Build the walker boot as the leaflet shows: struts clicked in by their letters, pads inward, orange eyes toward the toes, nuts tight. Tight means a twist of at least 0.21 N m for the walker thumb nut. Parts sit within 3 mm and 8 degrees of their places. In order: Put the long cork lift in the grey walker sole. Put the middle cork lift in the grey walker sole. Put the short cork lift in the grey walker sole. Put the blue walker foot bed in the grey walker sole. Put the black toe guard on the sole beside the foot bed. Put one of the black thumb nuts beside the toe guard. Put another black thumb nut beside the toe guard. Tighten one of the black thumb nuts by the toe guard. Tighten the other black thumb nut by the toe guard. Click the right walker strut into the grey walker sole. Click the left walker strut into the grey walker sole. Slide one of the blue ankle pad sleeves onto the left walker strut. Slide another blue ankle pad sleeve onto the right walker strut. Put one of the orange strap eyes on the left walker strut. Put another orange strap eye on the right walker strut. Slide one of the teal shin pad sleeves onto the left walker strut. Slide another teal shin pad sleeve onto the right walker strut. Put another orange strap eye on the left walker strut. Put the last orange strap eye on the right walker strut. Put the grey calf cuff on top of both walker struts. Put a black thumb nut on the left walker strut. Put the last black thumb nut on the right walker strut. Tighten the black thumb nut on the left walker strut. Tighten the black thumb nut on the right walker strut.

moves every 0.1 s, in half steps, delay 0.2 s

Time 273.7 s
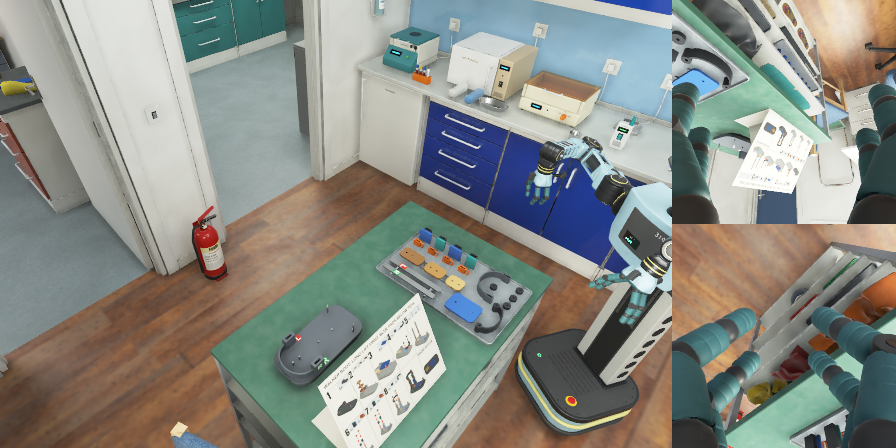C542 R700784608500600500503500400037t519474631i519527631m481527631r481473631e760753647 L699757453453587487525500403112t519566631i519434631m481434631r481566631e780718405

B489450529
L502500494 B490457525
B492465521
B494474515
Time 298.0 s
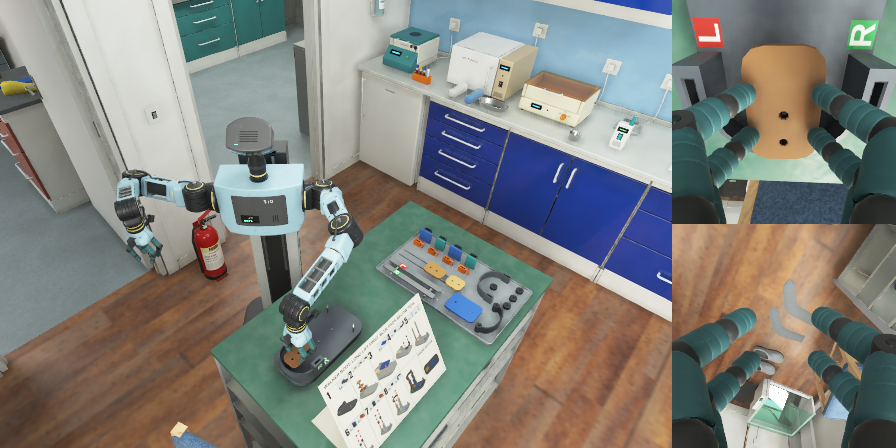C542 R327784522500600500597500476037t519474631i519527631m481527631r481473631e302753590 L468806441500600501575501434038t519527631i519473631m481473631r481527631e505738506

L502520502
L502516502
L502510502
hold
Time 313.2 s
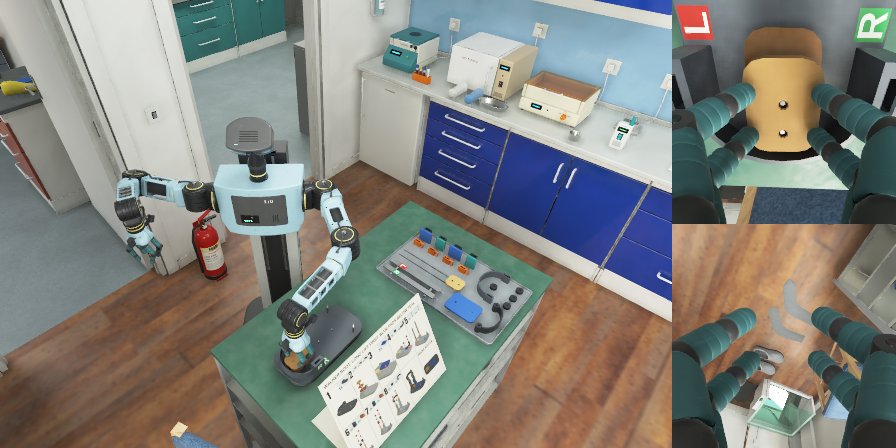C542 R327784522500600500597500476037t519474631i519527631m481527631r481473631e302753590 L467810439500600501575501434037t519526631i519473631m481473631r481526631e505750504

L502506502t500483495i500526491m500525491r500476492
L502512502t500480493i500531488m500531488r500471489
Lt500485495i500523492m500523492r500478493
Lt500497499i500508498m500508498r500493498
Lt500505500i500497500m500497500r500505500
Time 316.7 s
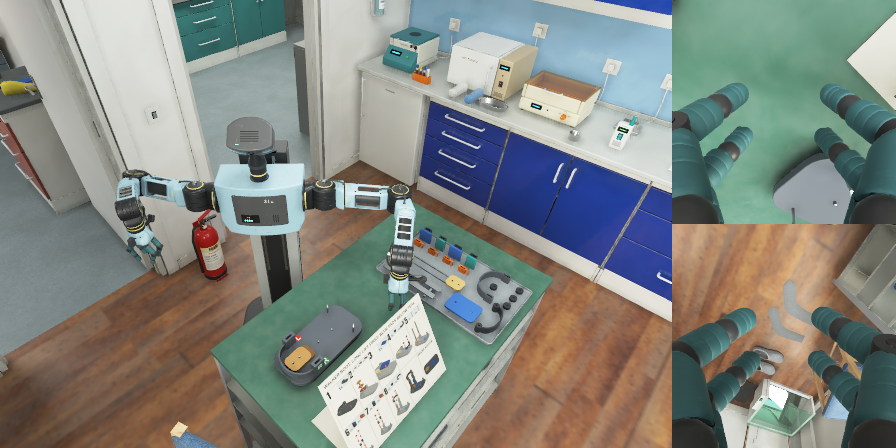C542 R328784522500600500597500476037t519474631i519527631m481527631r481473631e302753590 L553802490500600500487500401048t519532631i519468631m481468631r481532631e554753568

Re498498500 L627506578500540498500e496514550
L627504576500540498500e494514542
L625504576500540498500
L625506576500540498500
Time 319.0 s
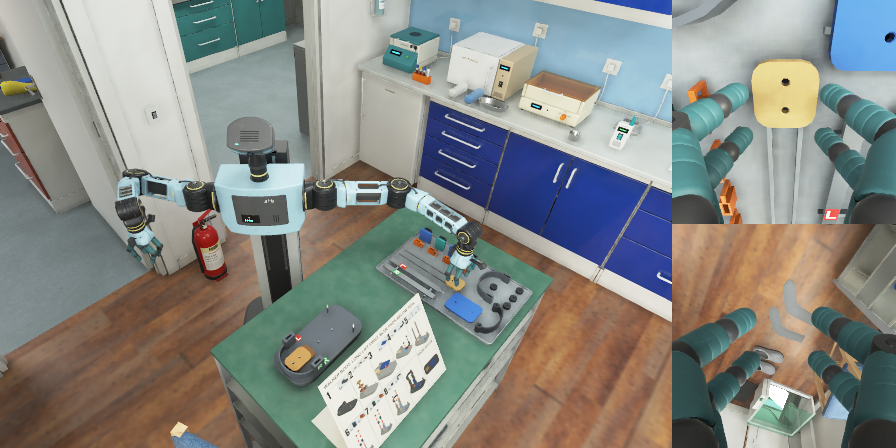C542 R328784522500600500597500476037t519474631i519527631m481527631r481473631e302752590 L611813525500600500431500428048t519532631i519468631m481468631r481532631e554754576

hold
hold
hold
L500506502
L500514500
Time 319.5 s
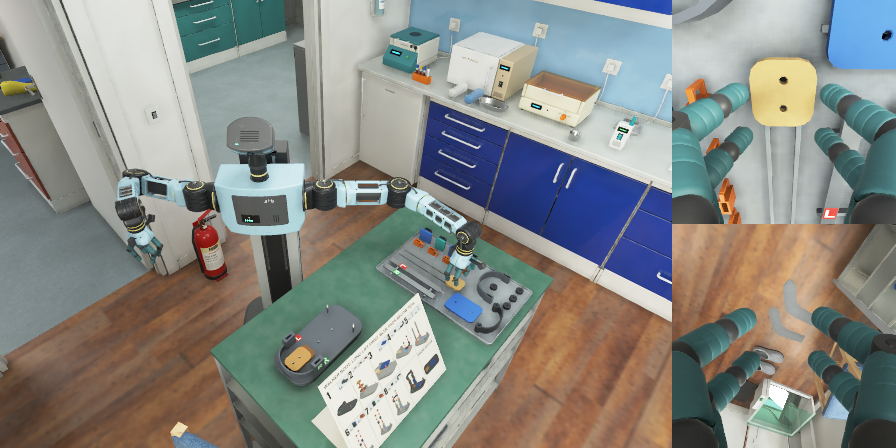C542 R328784522500600500597500476037t519474631i519527631m481527631r481473631e302752590 L610813524500600500431500428048t519532631i519468631m481468631r481532631e554754576

L500526500
L500534500
L500532502
L500526502
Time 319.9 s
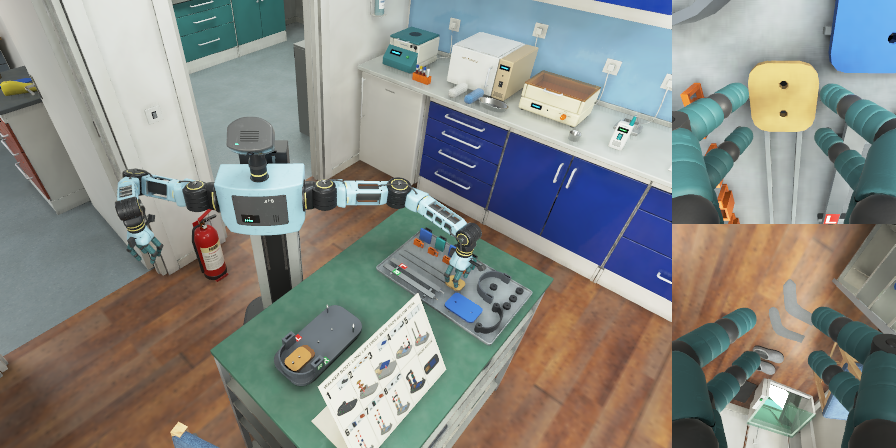C542 R328784522500600500597500476037t519474631i519527631m481527631r481473631e302752590 L610816524500600500431500428048t519532631i519468631m481468631r481532631e554754576

L500514502
hold
L498502502
Lt500494500r500494500
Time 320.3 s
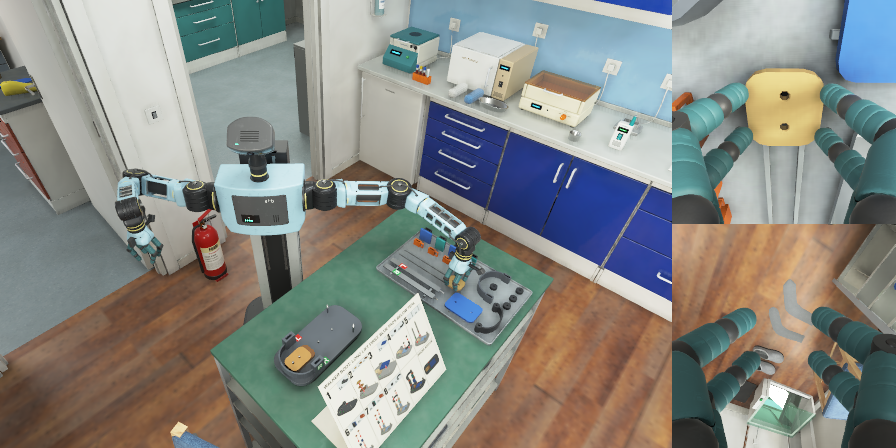C542 R328784522500600500597500476037t519474631i519527631m481527631r481473631e302752590 L610820524500600500431500428048t519532631i519468631m481468631r481532631e554754575

Lt500488500r500488500
Lt500488500
Lt500489500r500489500
L502504502t500497499i500510499m500510499r500495499
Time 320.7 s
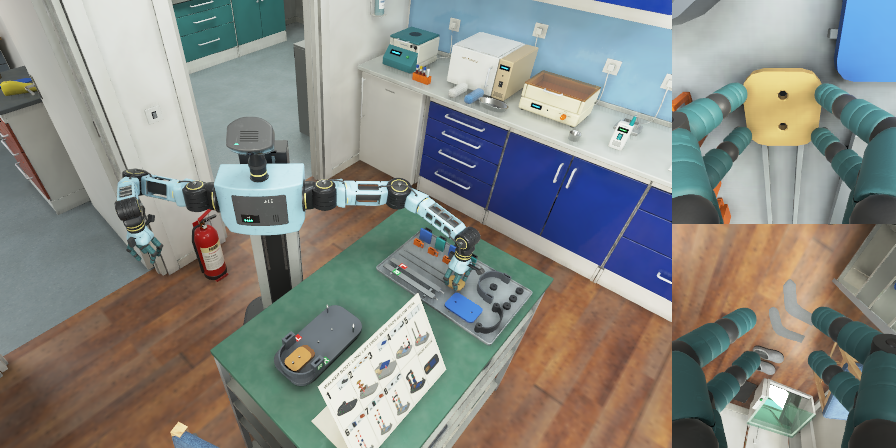C542 R327784522500600500597500476037t519474631i519527631m481527631r481473631e302752590 L610819524500600500431500428041t519524631i519467631m481467631r481525631e554754575

Lt500494497i500518496m500518496r500489496
L502502502t500491496i500523494m500523494r500484494
L500494500
L500482500r500483494
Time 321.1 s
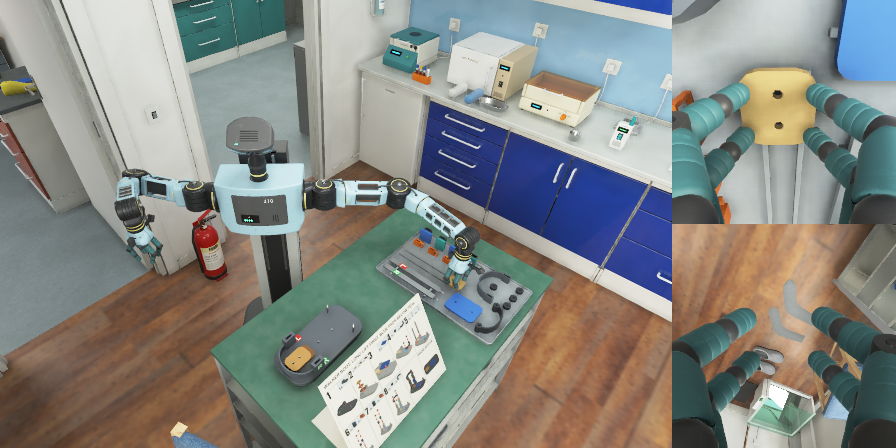C542 R327784522500600500597500476037t519474631i519527631m481527631r481473631e302752590 L610819525500600500431500428038t519523631i519469631m481470631r481523631e554754575

L500460500
L498444502
L498442502
L498454502e498504502
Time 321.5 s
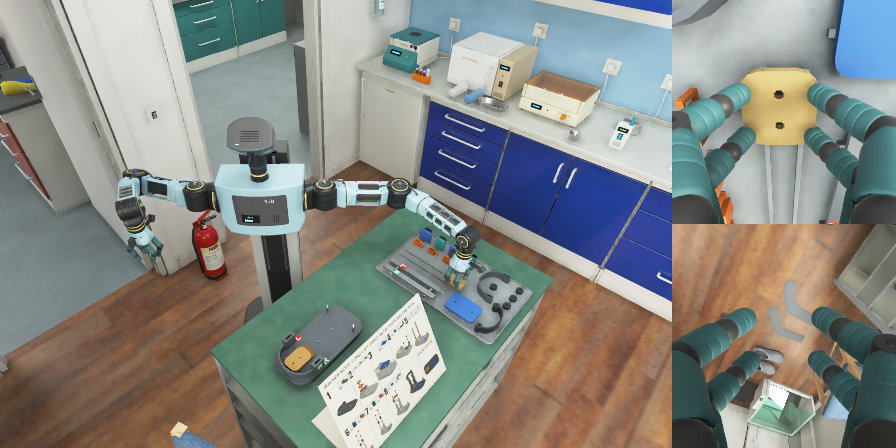C542 R328784522500600500597500476037t519474631i519527631m481527631r481473631e302753590 L611816524500600500431500428038t519523631i519470631m481470631r481524631e554754575

L500472502
hold
hold
hold
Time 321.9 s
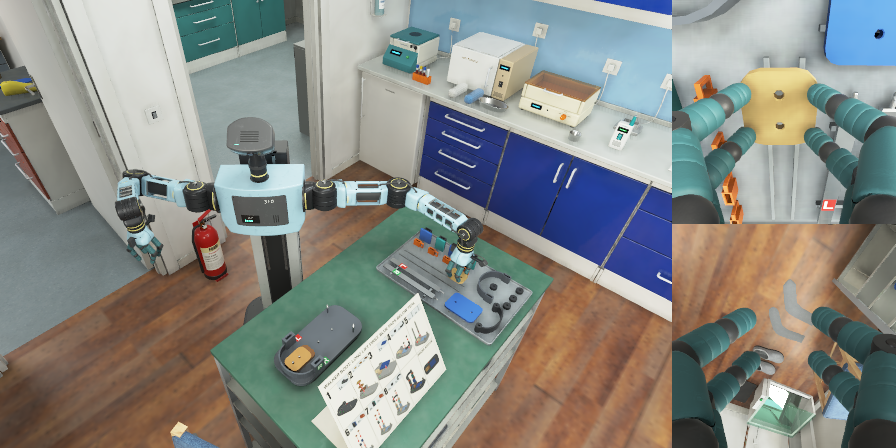C542 R328784522500600500597500476037t519474631i519527631m481527631r481473631e302753590 L611809525500600500431500428038t519523631i519470631m481470631r481524631e554755576

L496486500
L488472495500498500500
L469458483500490500500
L443454467500482500500
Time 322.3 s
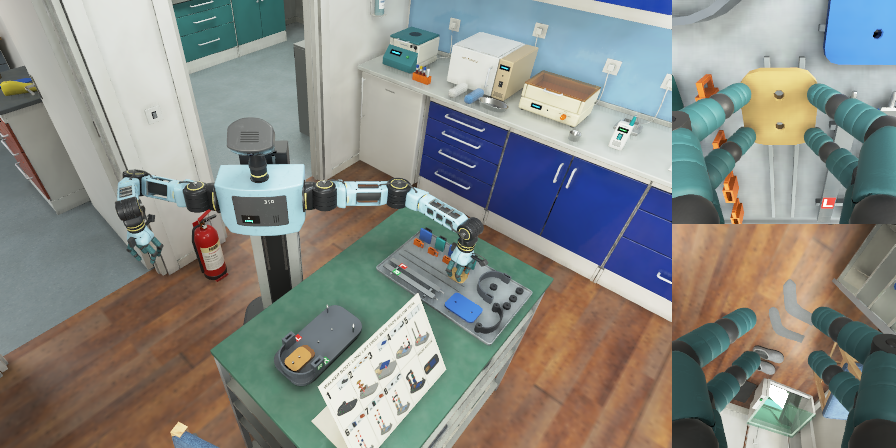C542 R328784522500600500597500476037t519474631i519527631m481527631r481473631e302753590 L610807524500600500431500428038t519523631i519470631m481470631r481524631e554754576

L414462450500474500500
L393474439500468500500
L381486432500464500500
L375492430500460502500
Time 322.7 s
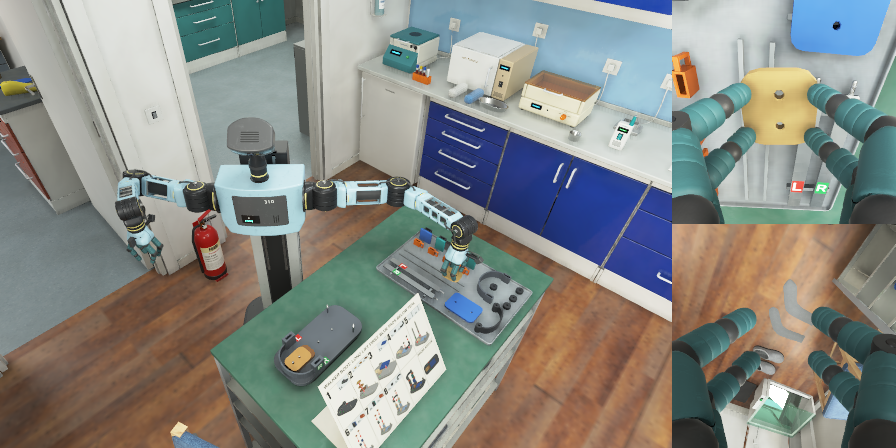C542 R328784522500600500597500476037t519474631i519527631m481527631r481473631e302753590 L599801517500600500440500420038t519523631i519470631m481470631r481524631e554754579

L373494428500460502500
L373494426500460502500
L373494426500462502500
L373494426498462502500
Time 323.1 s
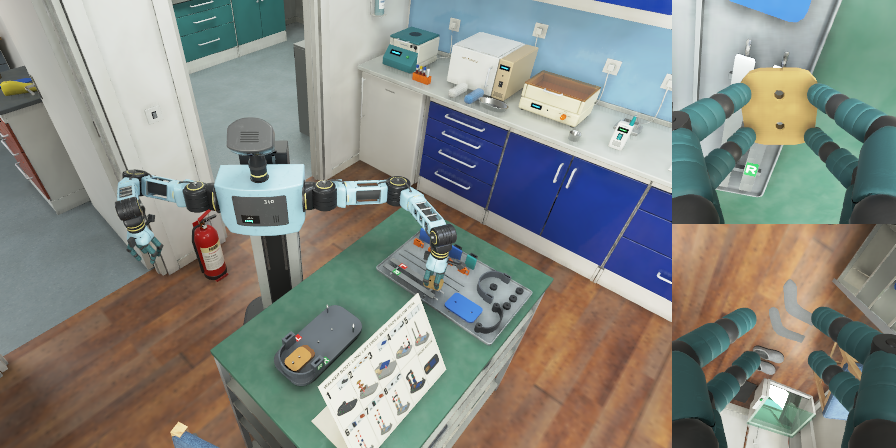C542 R328784522500600500597500476037t519474631i519527631m481527631r481473631e302753590 L579800505501600500460501409038t519523631i519470631m481470631r481524631e554754577

L373494428498462502500
L375494428498460502500
L375494428500460502500
L375496428500460502500e490486421
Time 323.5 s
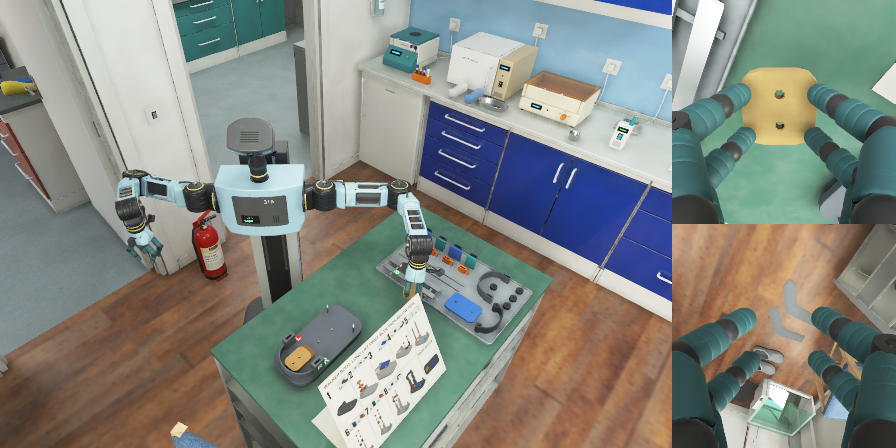C542 R328784522500600500597500476037t519474631i519527631m481527631r481473631e302753590 L561799494501600500478500403038t519523631i519470631m481470631r481524631e554753572

Re500500500 L375496428500462502500
L375494430498462502500
Re498506498 L375494430498462502500e474476409
L375492430498462500500e466468404
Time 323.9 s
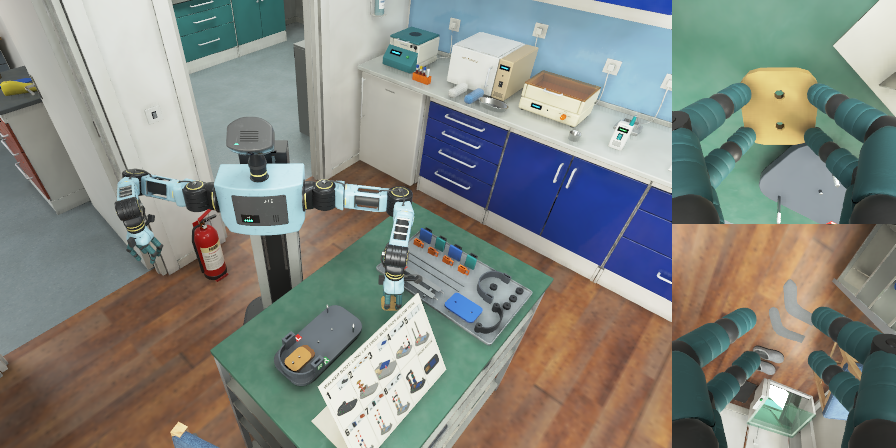C542 R328784522500600500597500476037t519474631i519527631m481527631r481473631e302753590 L539798481501600500503500400038t519523631i519470631m481470631r481524631e553751555

L377492428498462500500
L377494428498462500500
L377492428498462502500
L377494430500462502500
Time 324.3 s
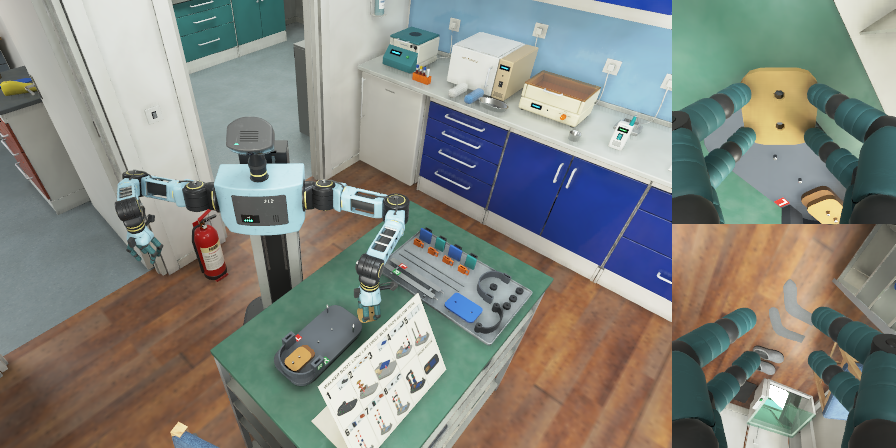C542 R327784522500600500597500476037t519474631i519527631m481527631r481473631e302754590 L519797468501600500524500403038t519523631i519470631m481470631r481524631e547747539

L377494430498460502500
L377494430498460500500
L377494428498462500500
L377494428498462500500
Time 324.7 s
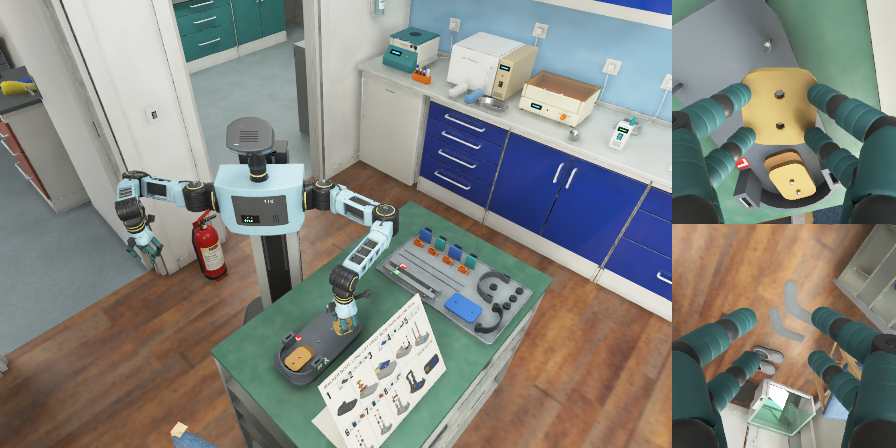C542 R327784522500600500597500476037t519474631i519527631m481527631r481473631e302754590 L498796456501600500545500411038t519523631i519470631m481470631r481524631e535745523

L377496428498462500500
L379500430498462500500
L391512437498466500500
L408526448496470500500
